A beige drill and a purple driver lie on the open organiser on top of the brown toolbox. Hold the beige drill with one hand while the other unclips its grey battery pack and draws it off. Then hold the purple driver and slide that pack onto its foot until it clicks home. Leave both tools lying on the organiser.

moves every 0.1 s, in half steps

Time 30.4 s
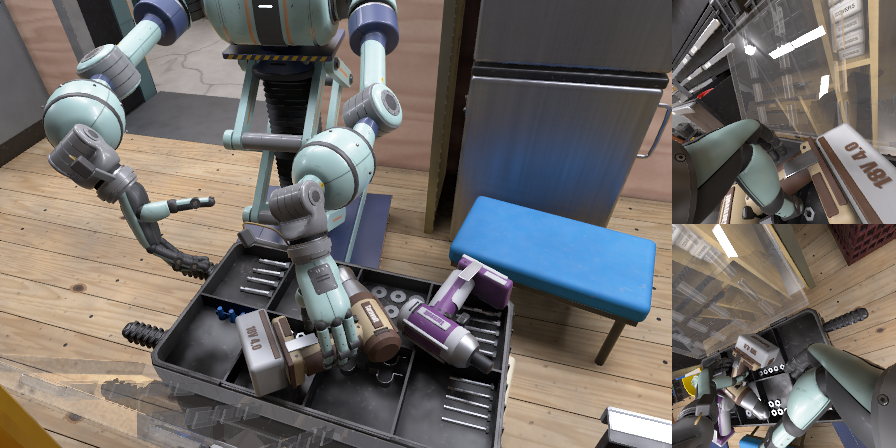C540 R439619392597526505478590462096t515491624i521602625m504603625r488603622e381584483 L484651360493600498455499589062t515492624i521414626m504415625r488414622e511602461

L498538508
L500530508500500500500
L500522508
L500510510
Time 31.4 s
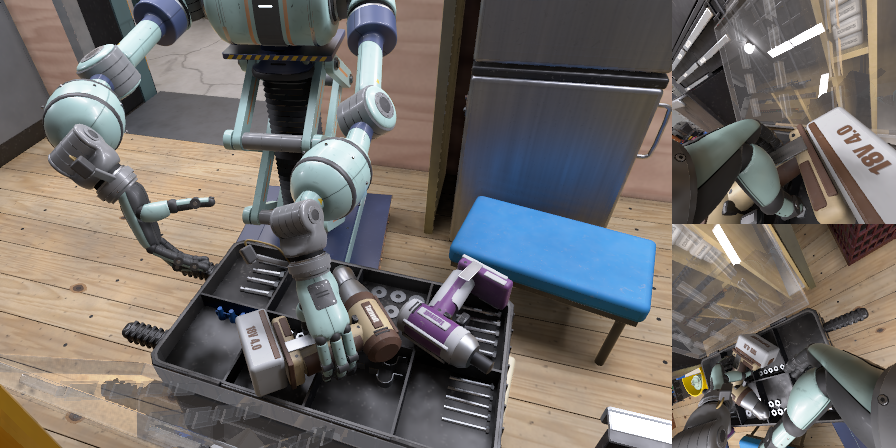C540 R439619392597526505478590462096t515491624i521602625m504603625r488603622e381584483 L484658360494600498455499589059t515491624i521416626m504417625r488416622e509603462

Lt500490500i500510500m500510500r500510500
Lt500489500i500511500m500511500r500511500
Lt500490500i500511500m500511500r500511500
Lt500490500i500511500m500511500r500511500
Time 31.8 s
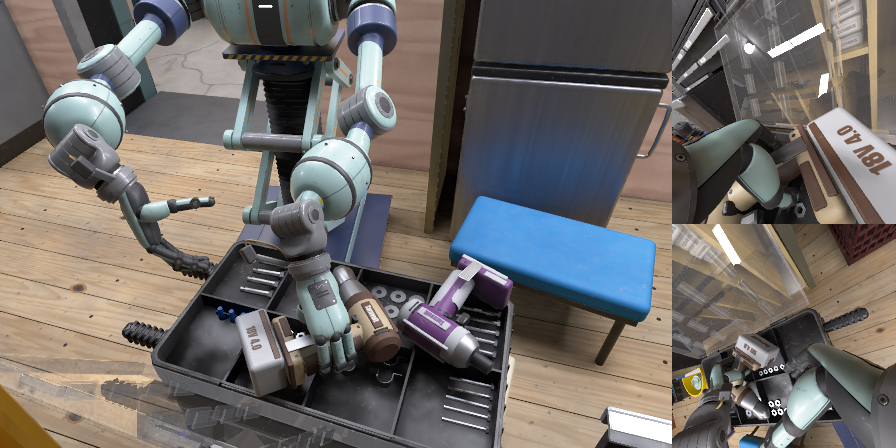C540 R439619392597526505478590462096t515491624i521602625m504603625r488603622e381584483 L484658360494600498455499589034t515478625i521428626m504429626r488428622e509603462

Lt500490500i500500499m500499500r500499500
Lt500489500
Lt500494498i500508498m500505498r500503499
Lt502480492i499521495m500512497r500504499
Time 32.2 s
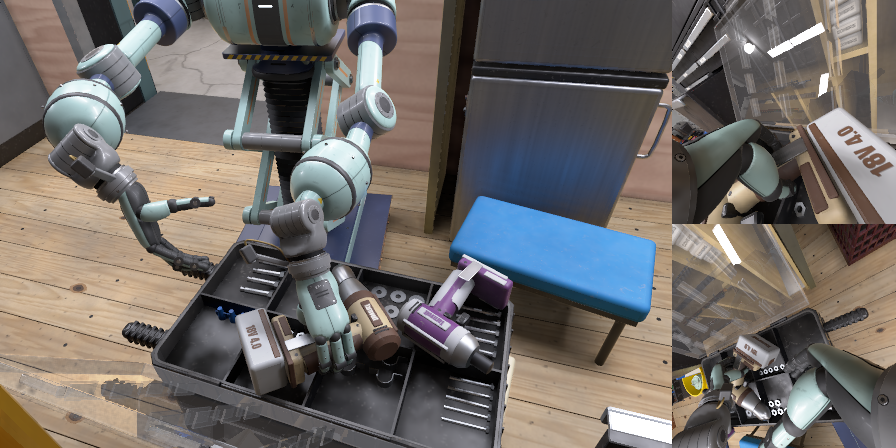C540 R439619392597526505478590462096t515491624i521602625m504603625r488603622e381584483 L483658360494600498455499589025t515470625i521430625m504431626r487429622e509604462

Lt504466484i499529491m500516495r500507498
Lt505462481i499527490r501506498
L500484514504500500500t505462481i499526490m501512495
L498472516508500502500
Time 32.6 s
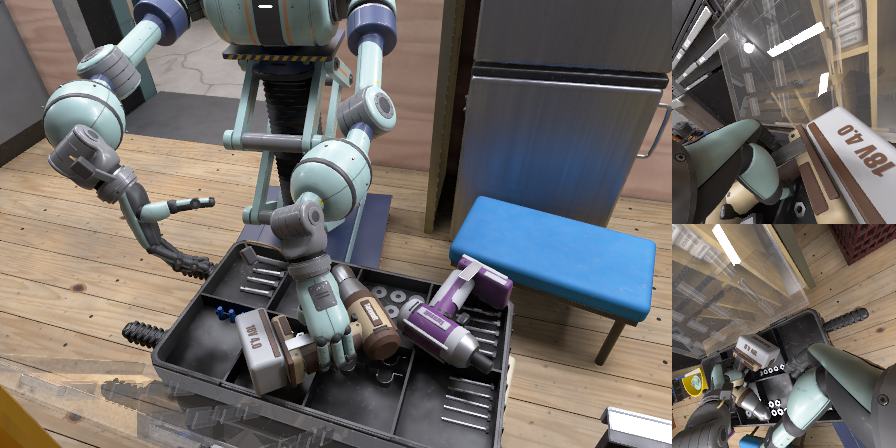C540 R439619392597526505478590462096t515491624i521602625m504603625r488603622e381584483 L484658361494600500455497589019t515469624i519434625m504435625r488433621e508603462

L496458518510502504500
L494444522512502506500r500504499
L494434526516502508500
L492424528518504510500
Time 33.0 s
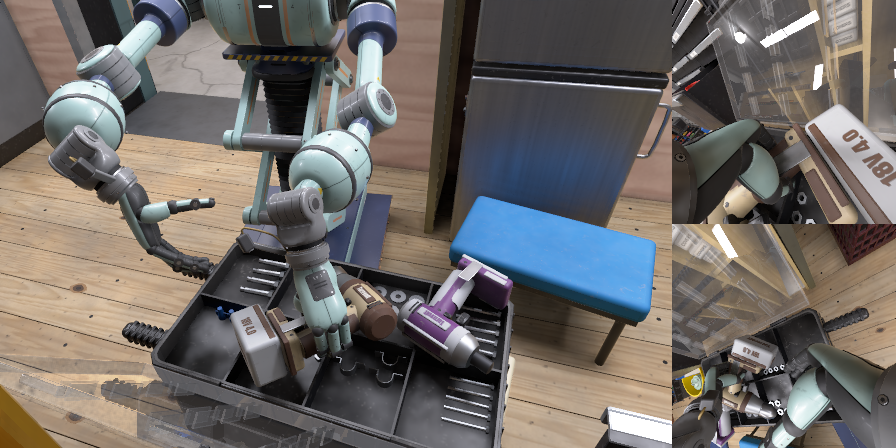C540 R439619391597526505478590462096t515491624i521602625m504603625r488603622e381584483 L482652364491599509456488589012t516465622i516438624m504439623r488435620e509600461

L490428534514510510500t504467483i504522492m500509497r500503500
L491438542508514510500e522496500
L491450550502518512500e534516508
L491452554498522514500r500505499e536526514
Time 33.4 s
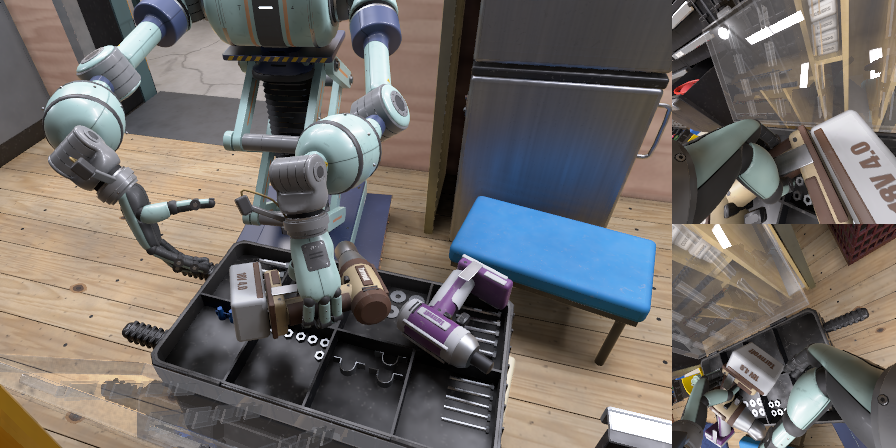C540 R439619391597526505478590462096t515491624i521602625m504603625r488603622e381584483 L479641371485598515467481592011t516465622i524439624m504440624r488434621e517604462

L489450558494526514500e534530518
L487454562494526514500e534528518
L489456556496524514500t506468483r501508498e528518514
L491462546498520512500e518512512
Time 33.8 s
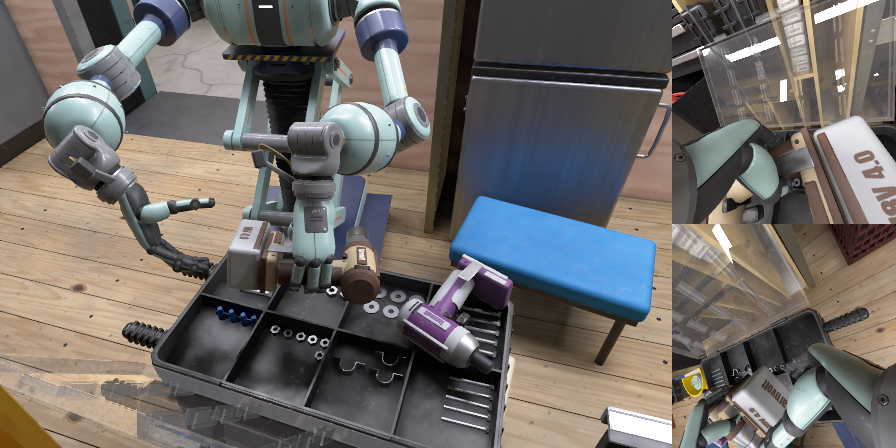C540 R439619391597526505478590462096t515491624i521602625m504603625r488603622e381584483 L477634383477597512487485598010t515465622i525439624m504440624r488434622e528613467

L494470532498514508500t507468483i495522491e506504504
Le496494496
hold
Li500521492
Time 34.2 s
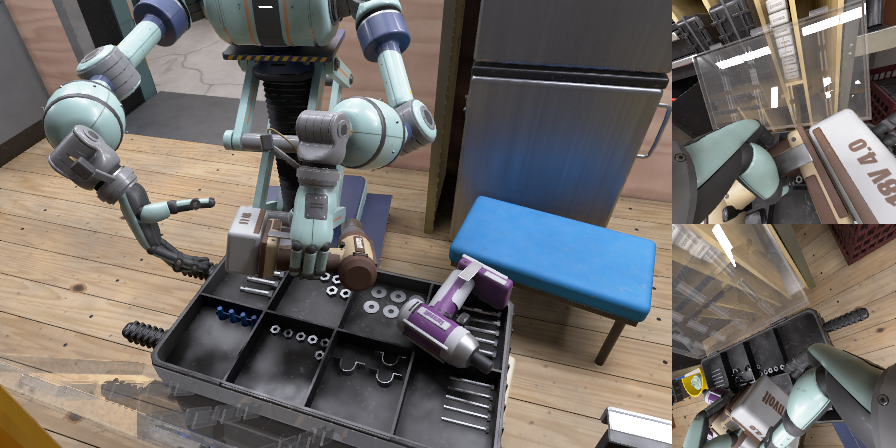C540 R439619391597526505478590462096t515491624i521602625m504603625r488603622e381584483 L476632386474596511493487599010t517465622i519438624m504441624r488437621e530615469

hold
R504496516500504498500 Lr500506498
R508502522504512496500
R512508528508520496500
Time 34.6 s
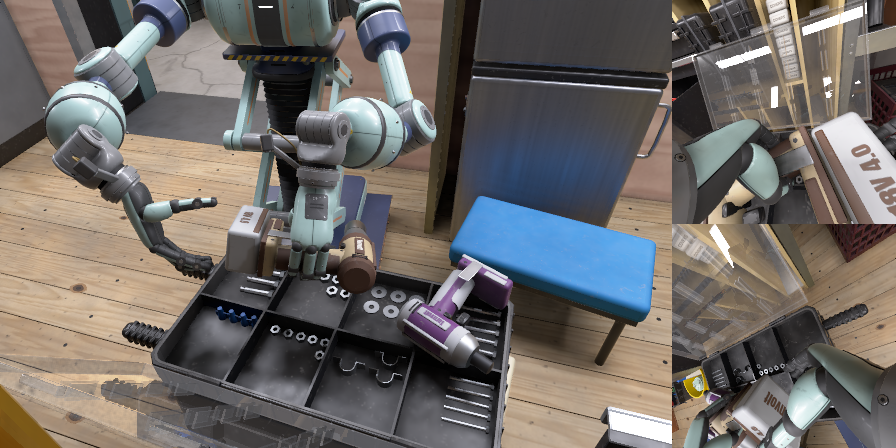C540 R440620393597524502478591465096t515491624i521602625m504603625r488603622e377586484 L476632386474596511493486599010t516465622i522439624m504441624r488437621e530615469

R520510532510524494500
R528512530508520494500 L502484506
R536510520506514496500 Lt506468483i498522491
R542508511 L502486504
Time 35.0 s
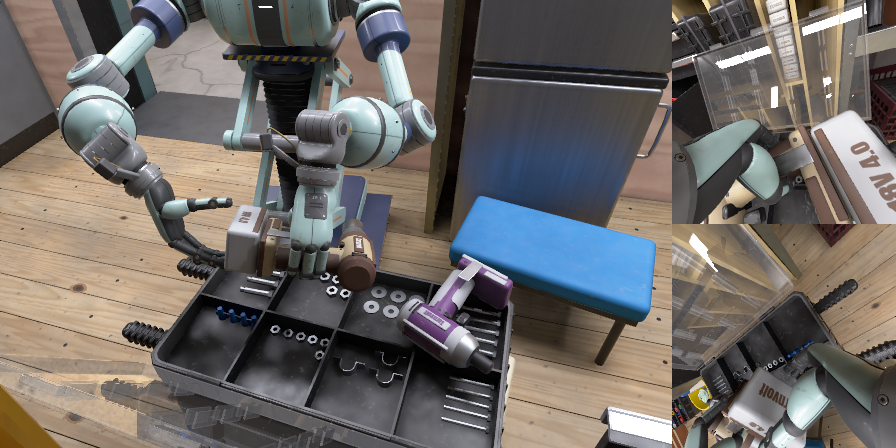C540 R446623396597521489477594474096t515491624i521602625m504603625r487603622e372590487 L475632387474596511493487599010t516465622i521439624m504441624r487437621e530615469

R546506505
R542504503 Lt506468484i501520493r501507497
R532502504
R520500504500502500500
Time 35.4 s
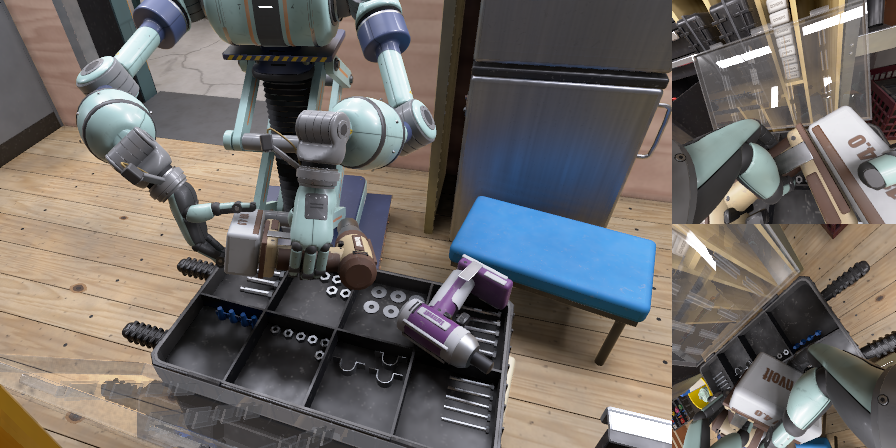C540 R455625396597521489477594475096t515491624i521602625m504603625r487603622e377590485 L476632386474596511493486599010t518465622i521439624m504442624r488438621e530615469

R510496506 Li498522491
hold
Li500521492
Lt508469484i504517495r501506498
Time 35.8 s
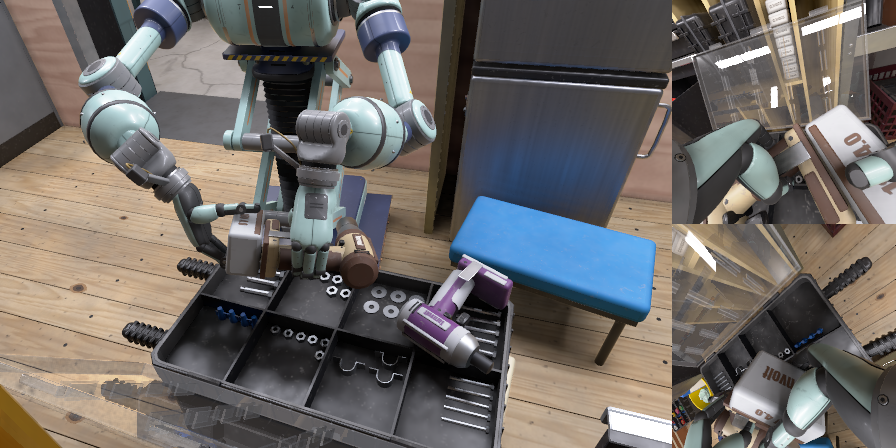C540 R456625396597521488477594475096t515491624i522603625m504603625r487603622e378590485 L475632387474596512494486599009t516465622i516439623m504442623r487439621e530615469

Rt500505500m500497500r500497500
Rt500509500m500493500r500493500 Li502520493
Rt500511500m500490500r500491500
Rt500510500m500490500r500490500 Li501521492m501506497
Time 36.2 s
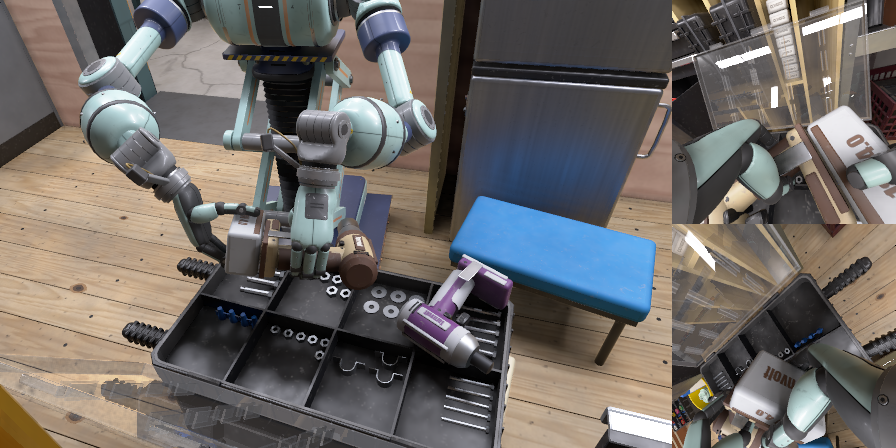C540 R456625396597521488477594475084t515500624i521603625m504596625r488596622e378590485 L476632386474596511493486599009t517464622i519438624m504442623r488438621e530615469

Rt500510500m500490500r500490500
Rt500511500m500494500r500499500
Rt500511500i500494501m500499500r500499500 Lt505469485i499522492r501507497
Rt501527497i499484503m500494499r500496500
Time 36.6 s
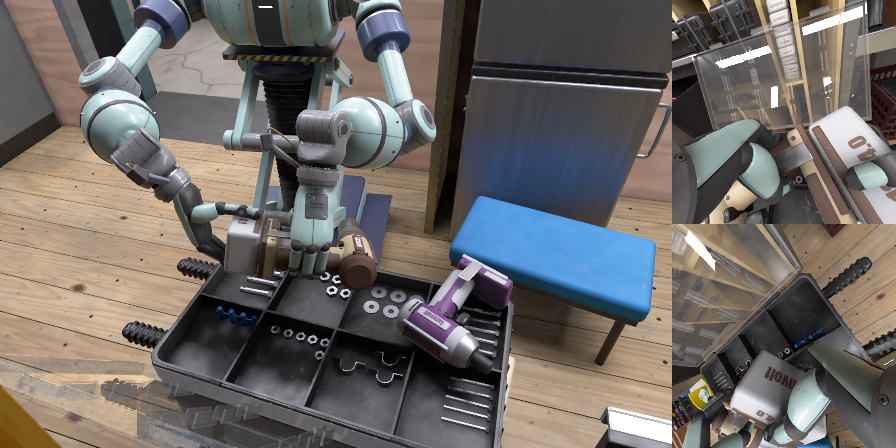C540 R456625396597521488477594475075t515506624i521601626m504592625r487592622e378590485 L476632386474596512493486599009t518464622i521439624m505442623r488438621e530615469

Rt503542492i499476503m500487499r501493500
Rt504546489i499478502m500485498r501492500
R498494506t504548488i500482501m501484498r501491500
R492492506i500486500m501485498
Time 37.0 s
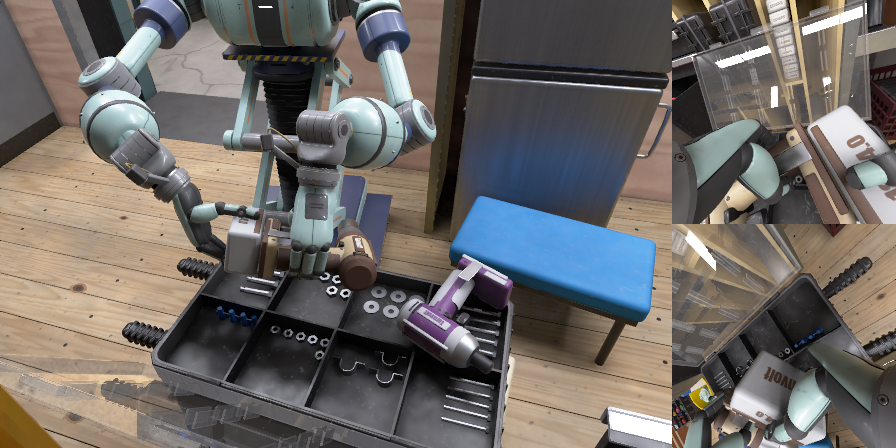C540 R456625396597520488477594475068t515507625i521590627m504590625r487591621e378590485 L476632387474596512493486599009t517464622i520438624m505442624r489438621e530615469

R484492506
R478490506
R474490506
R470490506
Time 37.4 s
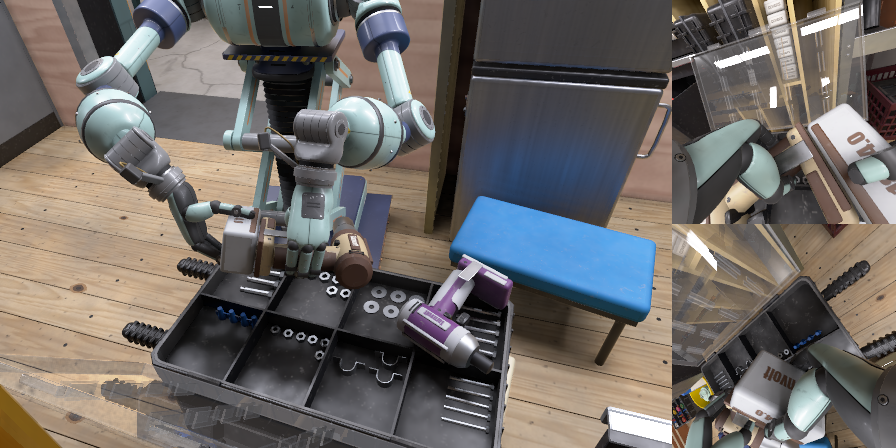C540 R454624396597520489478594474068t516508625i521591627m504591625r488591621e376590485 L474632387474596512494486599009t519465622i520439624m505442623r489439621e530615469

R466490506 Lt501468484i500521492r499504499
R460488507
R478486508t502545488i500479501m500485499r500493500 Lr500507497
R494486506
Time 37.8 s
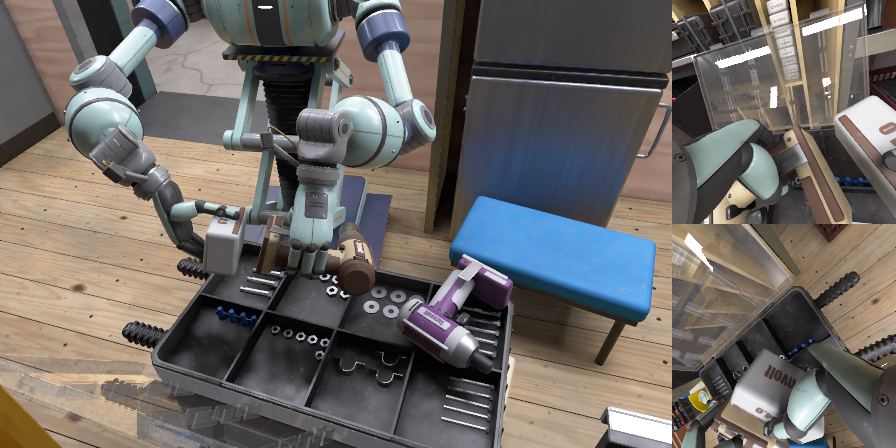C540 R448624396597520488477594475068t517509625i521592626m504592625r487592621e373590487 L475631386473596512493486599008t516464622i523439624m505441624r488435623e530615469

R500488506
Lt506469484i497519492r500510496
hold
hold
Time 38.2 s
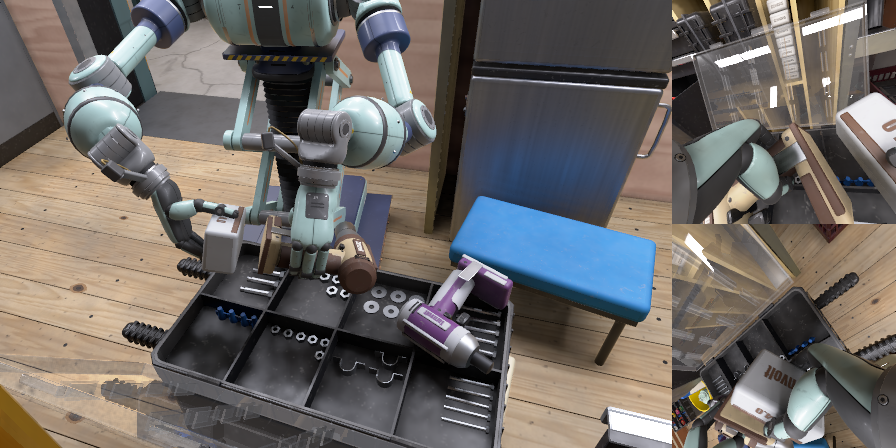C540 R448623396597520488477594475068t517509625i521592627m504592625r487592621e373590487 L476632386473596512493486599008t517463621i519439623m505442624r488437622e530615469

hold
R500492508
Lt503471485m500507496
R500492508
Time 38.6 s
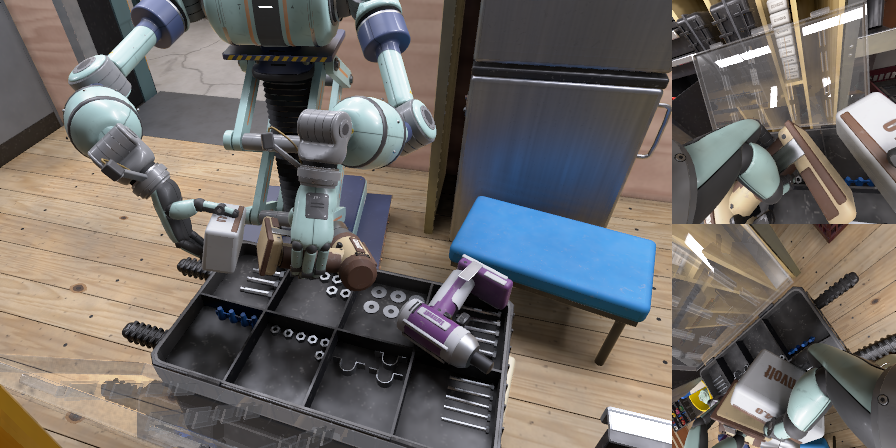C540 R448623396597520488477594475068t517509625i521592627m504592625r487592621e372590487 L476632386473596512493486599007t519463621i518439623m505442623r488438622e530615469

Rt501545488
hold
L502490502502498496500
L508488484502492496500
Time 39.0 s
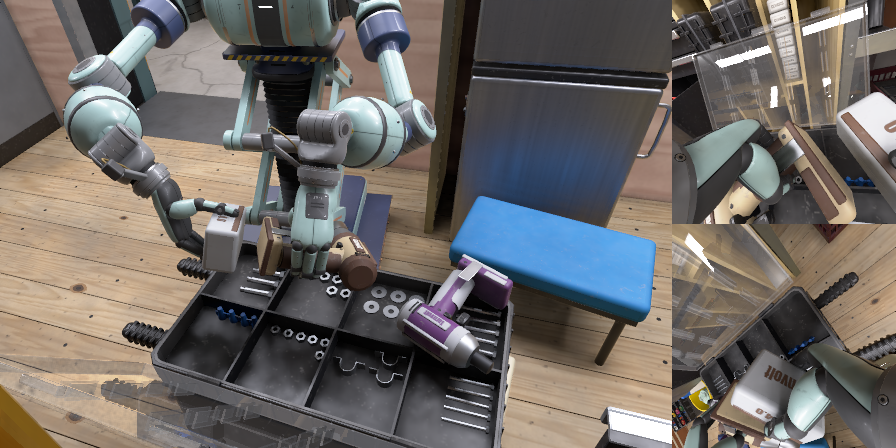C540 R448623397597520488477594475068t516509625i521592627m504592625r487592621e372590487 L476632386473596512493486599007t519463621i518439623m505442623r488438622e530615469

L514486464502484494500
L521484444502474492500
L525484432502468492500
L527482428500466492500t503472486r500509496
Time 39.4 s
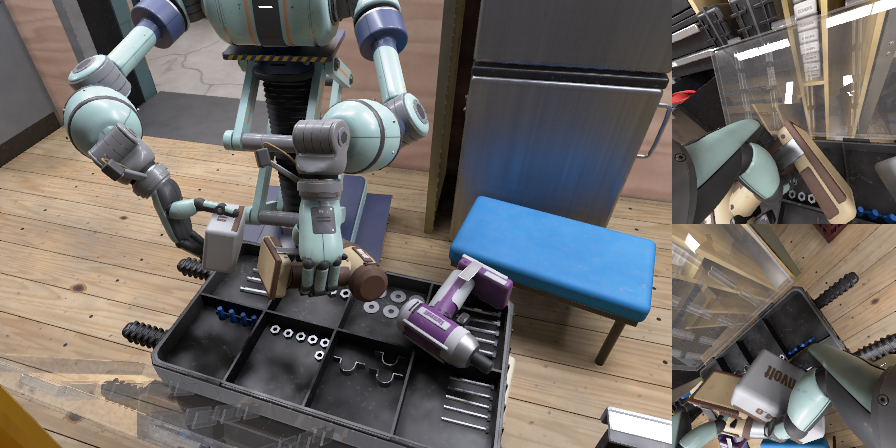C540 R448623397597520488477594475068t516509625i521592627m504592625r487592621e372590487 L480631374474596508475486596007t519463621i518439623m505442623r488438622e524608464

L525482432500466492500
L523484444500470494500
L519484460500478494500
L512486482502486494500
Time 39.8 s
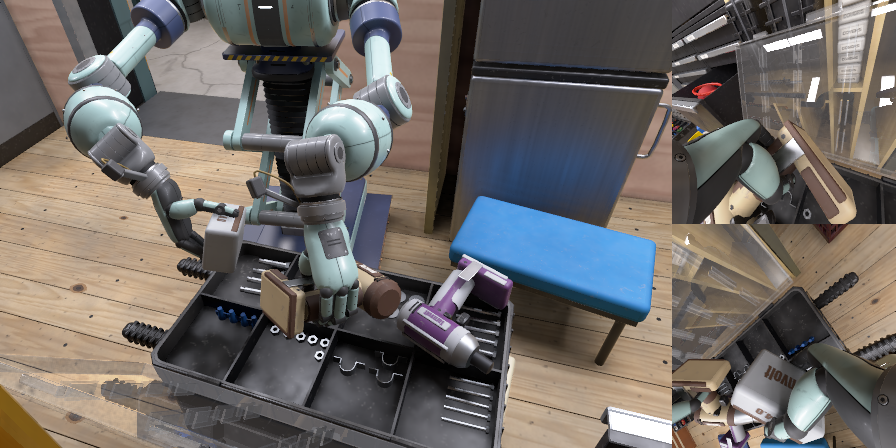C540 R448623397597520488477594475068t516509625i521592627m504592625r487592621e372590487 L484631359476597502455487588007t519463621i518439623m505442623r487438622e515596459

L504486500
hold
Li502519494r501510496
Rt500545488r501492500
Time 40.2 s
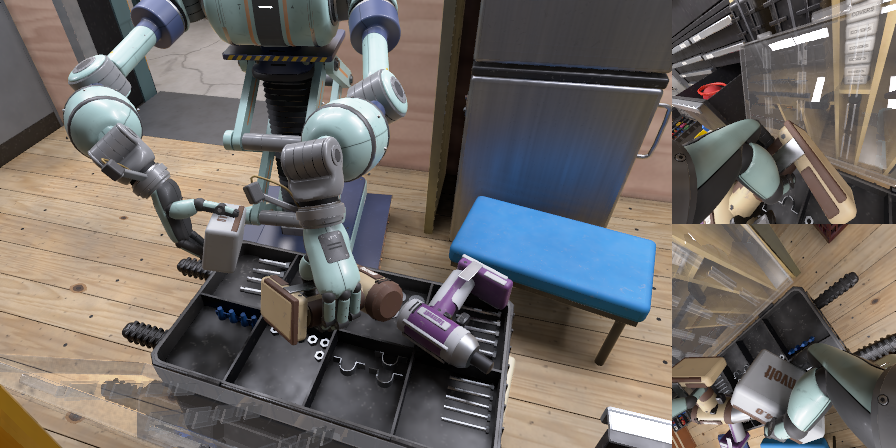C540 R448623397597520488477594475068t516509625i521592627m504592625r487592621e372590487 L485631358477597501453488587007t519463621i518439623m505442623r487438622e514594458

R500502506e520510494 L502496512e478478492
R500518506e520526494 L502512512e478494492
R498534506e520544494 L504530510502500498500e476510494
R498542506e522550494 L502538508e472516494
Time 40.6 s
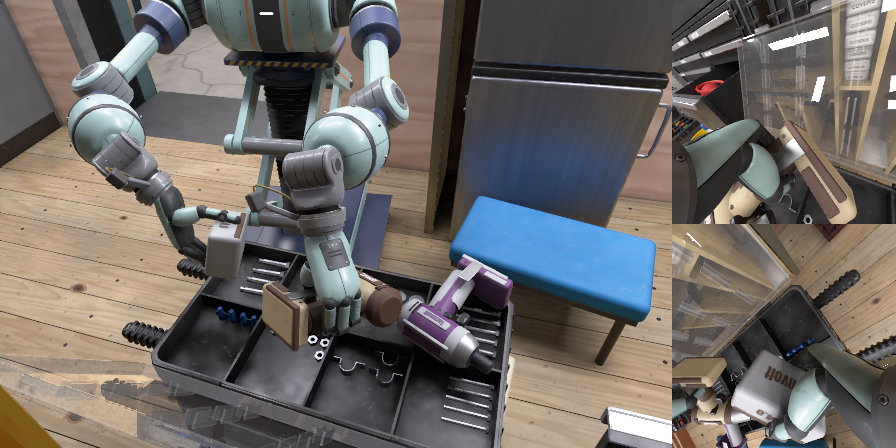C540 R448628397597520488477594475068t515509625i521592627m504592625r487592621e372595487 L485636358477597501453488587007t519463621i518439623m505442623r487438622e514599458

R500544506e522548494 L502538510e472514494
R502536508e520542494 L502530512t502473487i502520493r502511495e472510492
R500522506e518534492 L502518510e474504492
R498506506e516524492 L502504510e474494490
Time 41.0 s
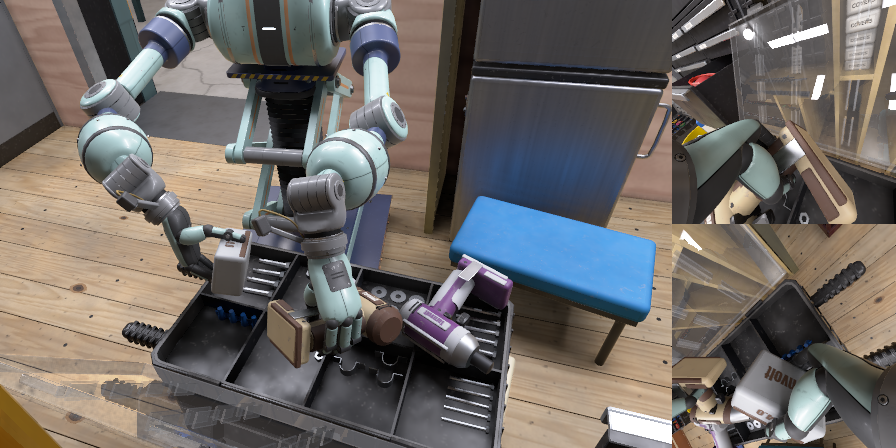C540 R448638397597520488477594475068t515509625i521592627m504592625r487592621e373604487 L485645358477597501453488587007t519463621i521439623m505442623r488438622e514608459

hold
Rt503545488m501484498
hold
hold
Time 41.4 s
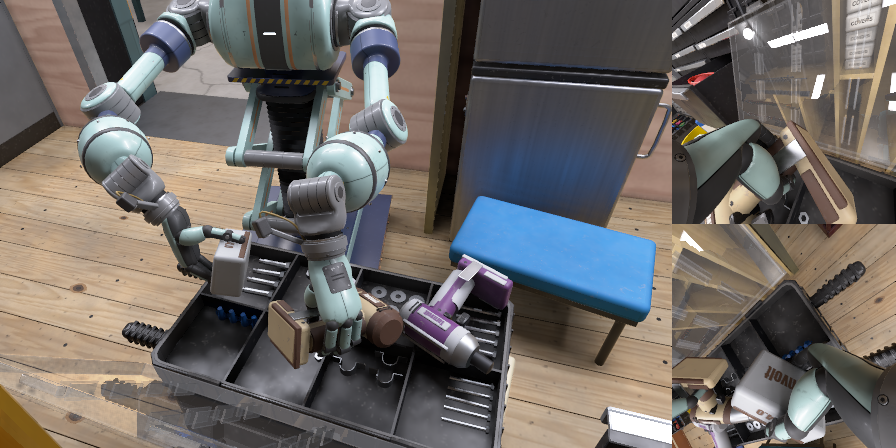C540 R448638397597520488477594475068t515509625i521592627m504592625r487592621e372605487 L485646358477597501453488587007t519463621i521440623m505442623r489438622e514609458

R500496506 L500496512504500498500
L500502514506498498500
L498510516
L498516516504498496500
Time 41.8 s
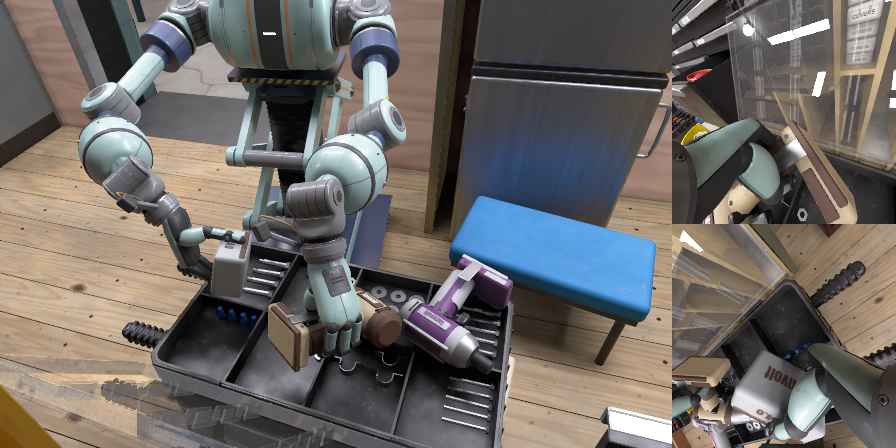C540 R448638397597520488477594475068t515509625i521592627m504592625r487592621e372605487 L484648359477597502452486587007t519463621i521439623m505443623r489439622e514609458

L500520514504498496500
L502522512
L502524510
L502524508500500500500m500504498r500506497
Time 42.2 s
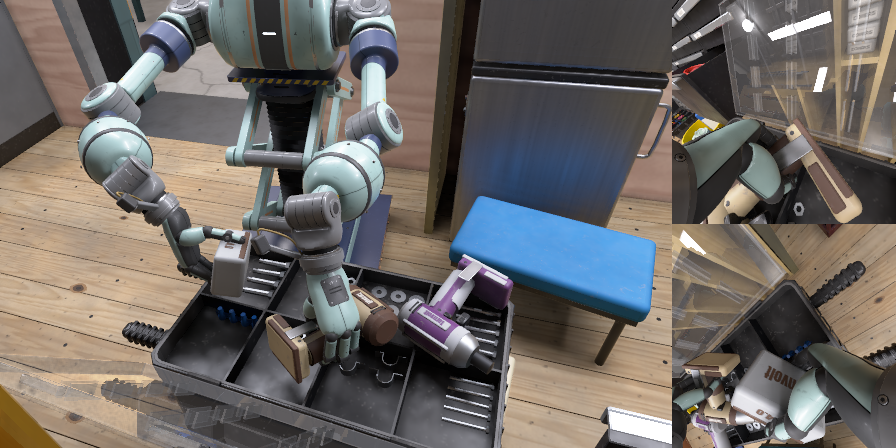C540 R448638397597520488477594475068t515509625i521592627m504592625r487592621e372605487 L484654360478597504451485586006t522463621i521439624m505445622r489443620e512611459

L502522506
L502520508
L504518510i498522491m500502499r500502499
L504514510
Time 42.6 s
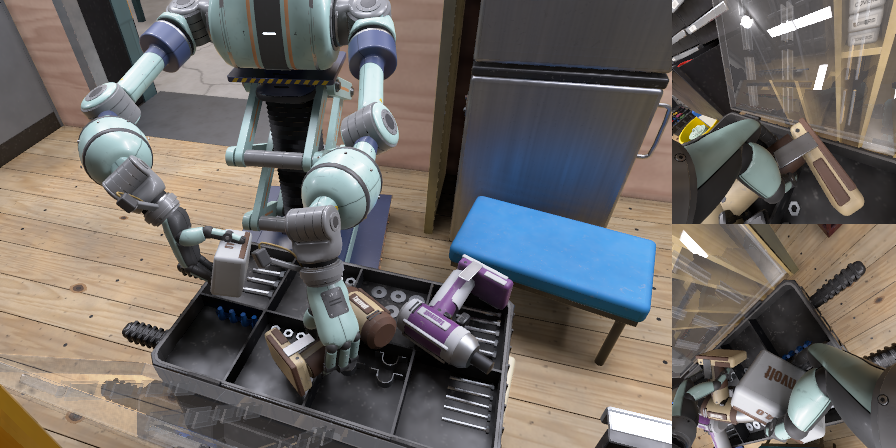C540 R448638397597520488477594475068t515509625i521592627m504592625r487592621e372605487 L484659360478597505450484585005t522462620i520437624m505447621r488447618e510611459

Lt498474488i500523491r500498502
Rt504545488 L500496508i503524491m500499500
hold
Lt499474488r500501500
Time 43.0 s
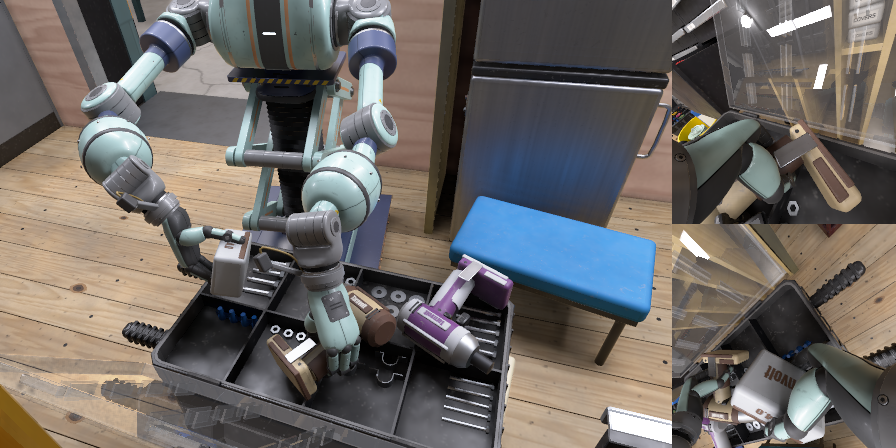C540 R448638397597520488477594475068t516509625i521592627m504592625r487592621e372605487 L484661359478597505450484585004t520461620i516438623m504447621r488445620e510611459

L504494510498502502500
L506494510500502508500
L508496510504504516500
L510496510504504518500
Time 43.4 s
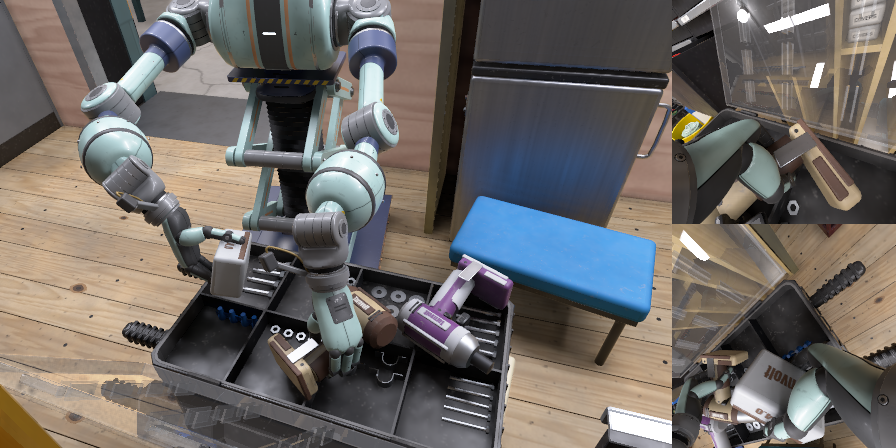C540 R448638397597520488477594475068t516509625i521592627m504592625r487592621e372605487 L484661359472596508452479585004t520461620i516437623m504447621r488446619e510610459

L510496512504504518500
L508496512502504512500t498475488i504523491m500499501
Li504525490
hold
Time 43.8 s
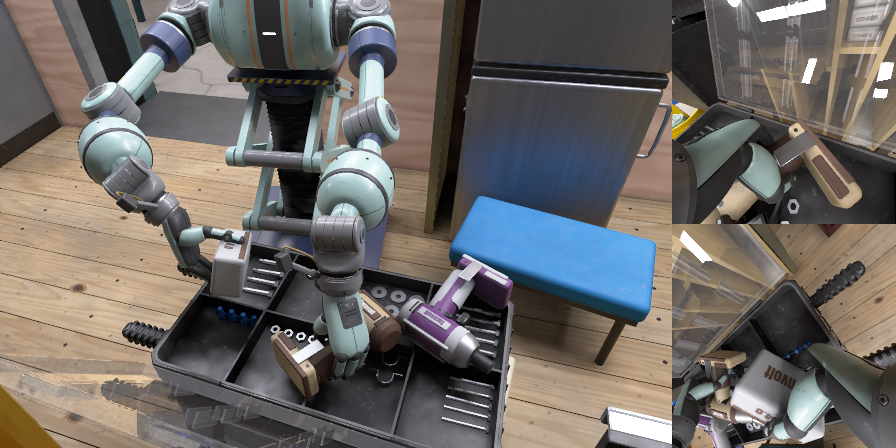C540 R448638397597520488477594475068t516509625i521592627m504592625r487592621e372605487 L485661359464593512456472585004t521461620i518437624m504446621r488446619e511607458

Lt496475489i502523492m500501499
L500504514t497481492i500517494m500501499
L500502514t499494498i499506499
Rt502544489i500481501m500485499 Lt502501500i500501500m500499501
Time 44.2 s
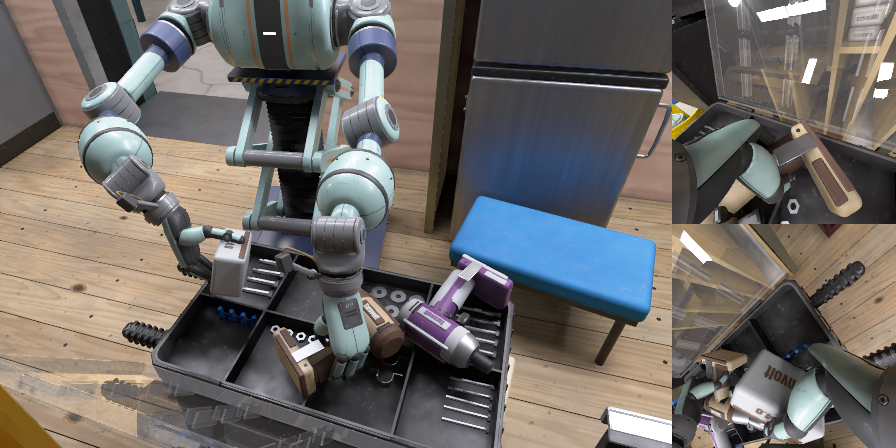C540 R448638397597520488477594475068t516509625i521592627m504592625r487592621e372605487 L485661359464593512456472585004t520461620i520436624m504447621r488446619e511607458

Li500501500m500498501r500499500
Lt501501500i500500499m500498501r500498500
Lm500498500r500498500
Lt500503500i500497500m500496500r500496500
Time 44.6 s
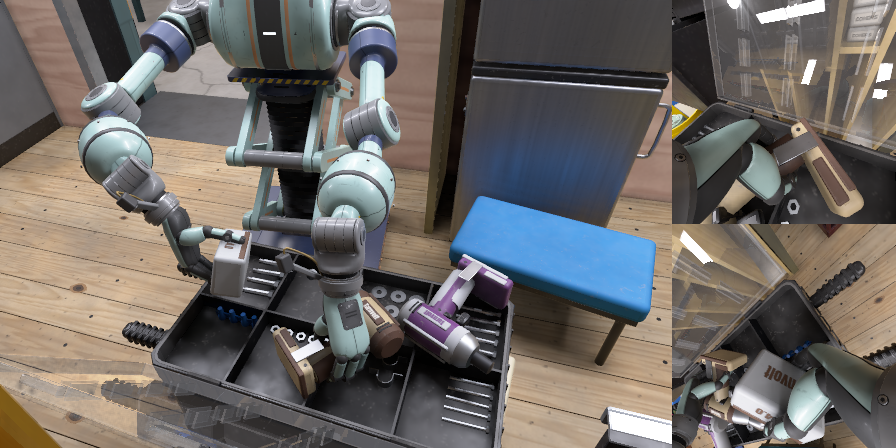C540 R448638397597520488477594475068t516509625i521592627m504592625r487592621e372605487 L485662359464593511456473586008t522463620i520436624m504445622r488444619e511608458

Rt501543489 Lt498510502i500492501m500489502r500490501
R502494506 Lt496515503i501488501m500484503r499483502
R506486514498506502500 Lt495517503i501487501m500483503r500486502
R512478524496514502500 L504492514t496515502i501487501m500484502r500486501
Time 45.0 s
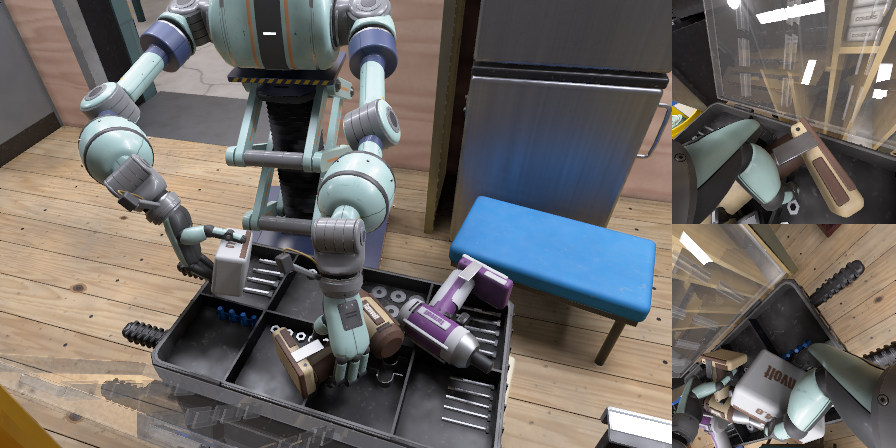C540 R448637398597521486476594475068t516509625i521592627m504592625r487592621e371605487 L485662359464593511456473586037t518478623i520423625m504428624r488429621e511609458

R518470534494520502500 L506480512500498498500t497513501i501489501m500487501r500486500
R523468540494524504500 L508468510498496496500
R527460546494530504500 L510456512496496492500t499505500i500498500
R531458552494532504500 L516450510496494490500i500501500
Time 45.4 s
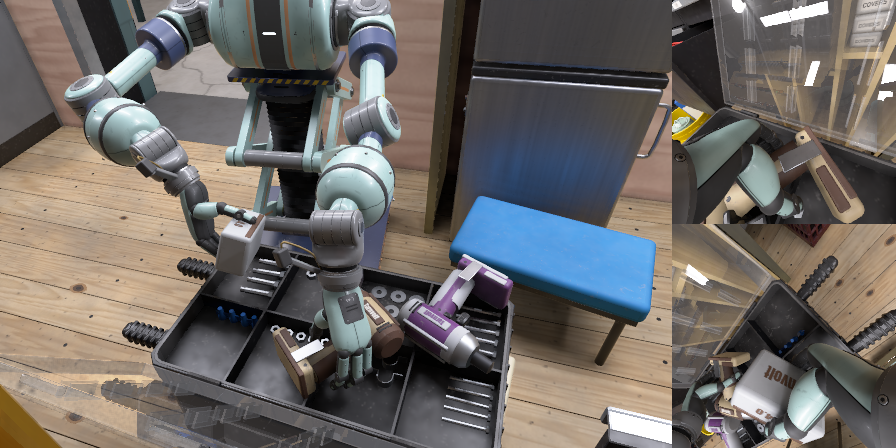C540 R453631405592522468470592476068t516509625i521592627m504592625r487592621e363600490 L486657359468594509454475585061t515491624i521413626m504416625r488415621e512607458

R535456554494534504500 L514444510496492486500m500499500
R535456554494534504500 L512440512496490482500
R535458554494534502500 L520444522494486480500
R535460552494534502500 L532450532492484480500
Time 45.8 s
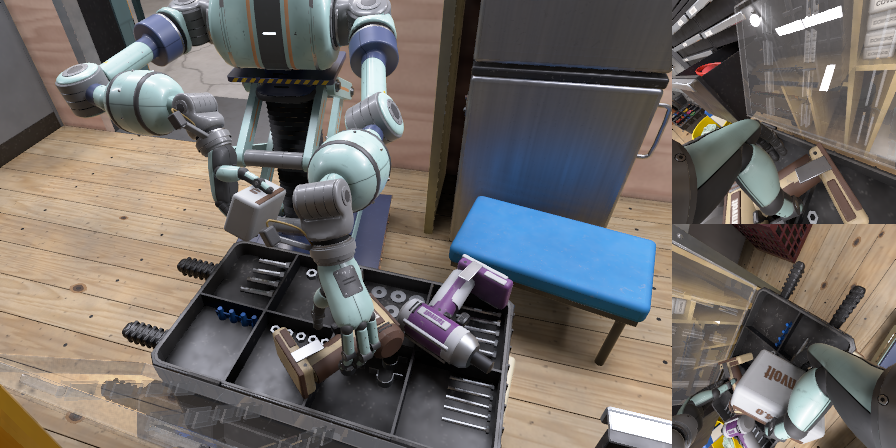C540 R459623415580522445461590481068t516509625i521592627m504592625r487592621e363594489 L490645359479598504444485582062t515492624i521414626m504415625r488415621e513606458

R535460550494534504500 L545460541490484480500
R535458548494532504500 L555462547490484482500
R535460548494532502500 L565466553490484484500e556526513
R535458550494534502500 L571466557488482484500
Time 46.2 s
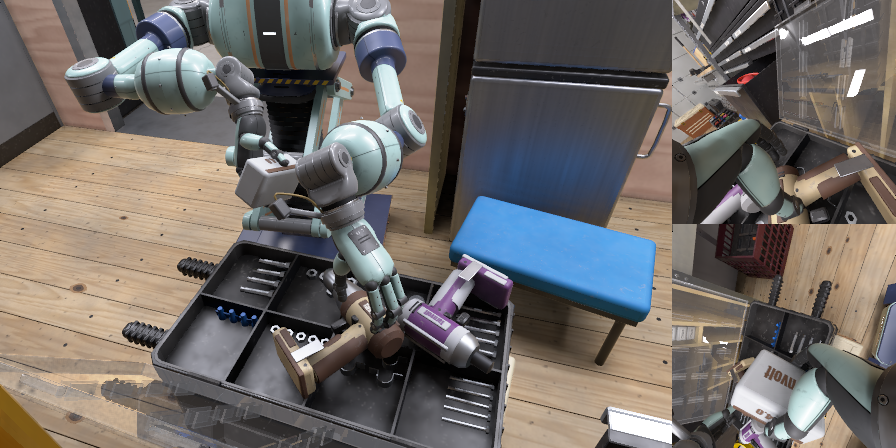C540 R466615424564521426455588487068t516509625i521592627m504592625r487592621e373589485 L502637368494600494433500575062t515492624i521414626m504415625r488415621e526614461

R533462548496532504500 L575476559490484488500
R531466542496528504500 L575488557492486492500
R524472534496524502500 L579506553492488494500
R520476528496518502500 L579522553492492498500
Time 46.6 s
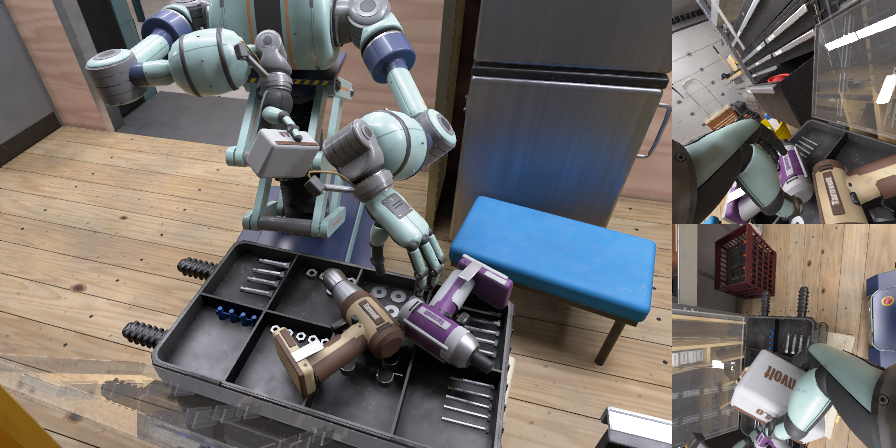C540 R472608433546520413451587494068t516509625i521592627m503592625r487592621e387584480 L519634379503599485426512566062t515492624i521414626m504415625r488415621e542622468

R512484518498512502500 L581528553492494500500
R506492510 L579528551492494500500
L567524545494494500500e553518543
L552520535496494500500e540510533
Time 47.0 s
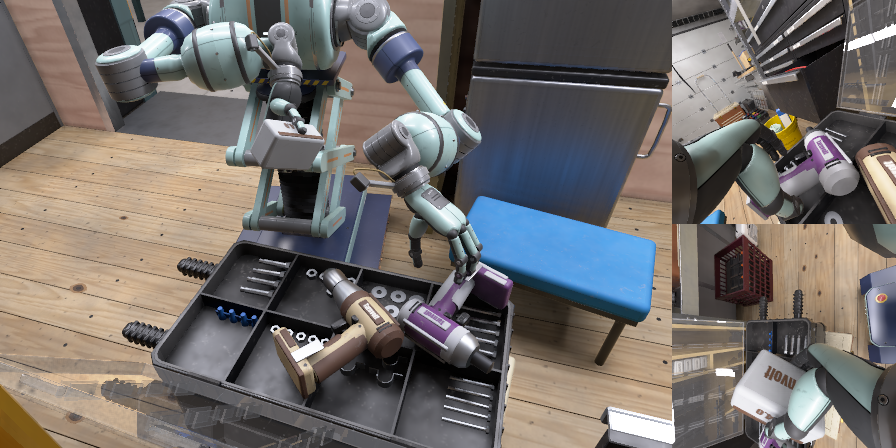C540 R473606435541519411450586496068t516509625i521592627m503592625r487592621e391583480 L536641389503598479423516562062t515492624i521414626m504415625r488415621e558628480

L534512522
hold
L502498504
hold
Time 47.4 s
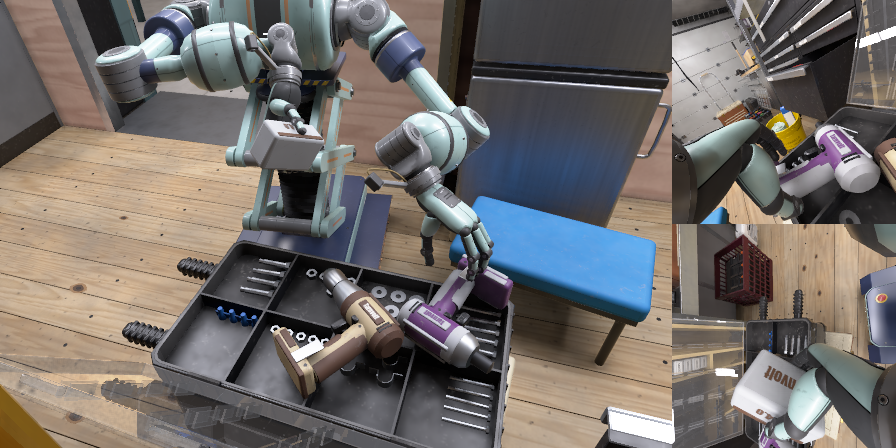C540 R473606435541519411450587496068t516509625i521592627m503592625r487592621e391583480 L540642392504598479422516561062t515492624i521414626m504415625r488415621e562629483

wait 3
R500500502
hold
hold
L500496504
hold
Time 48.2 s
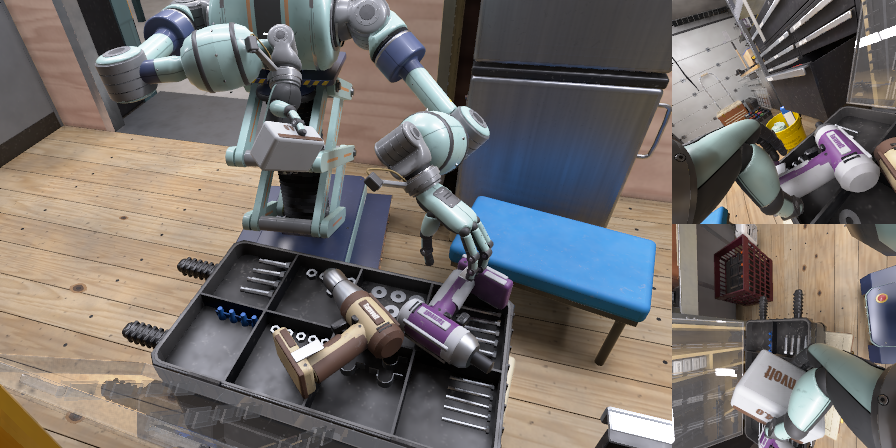C540 R473607434541519411450587496068t516509625i521592627m503592625r487592621e391583480 L540642392504598479422516561062t515492624i521414626m504415625r488415621e562629483

L502500502
L504512496
L504526492500500502500
R500496502 L504536490
